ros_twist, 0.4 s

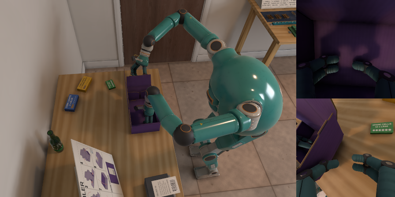R 557 -208 86, 36 52 -77, 52 -80 -30, 27, tips 0 -23 129, 12 21 130, -12 22 130. L 529 38 4, 13 2 -99, 4 -100 -1, 28, tips 0 23 129, 12 -22 130, -12 -23 130. Base. Camera 639 790 1172, -10 -61 -79, -99 12 3

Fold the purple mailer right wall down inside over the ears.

right_twist: {linear: {x: 0.007, y: 0.117, z: 0.045}, angular: {x: 0.56, y: 0.30, z: -0.19}}
right_gripper: {position: 0.028}
right_thumb: {thumb_x: 0.000, thumb_y: 0.000, thumb_z: 0.000}
right_index: {index_x: 0.000, index_y: 0.000, index_z: 0.000}
right_middle: {middle_x: 0.000, middle_y: 0.000, middle_z: 0.000}
left_twist: {linear: {x: 0.000, y: 0.000, z: 0.000}, angular: {x: 0.00, y: 0.00, z: 0.00}}
left_gripper: {position: 0.032}
left_thumb: {thumb_x: 0.000, thumb_y: 0.000, thumb_z: 0.000}
left_index: {index_x: 0.000, index_y: 0.000, index_z: 0.000}
left_middle: {middle_x: 0.000, middle_y: 0.000, middle_z: 0.000}
cmd_vel: {linear: {x: 0.000, y: 0.000}, angular: {z: 0.000}}
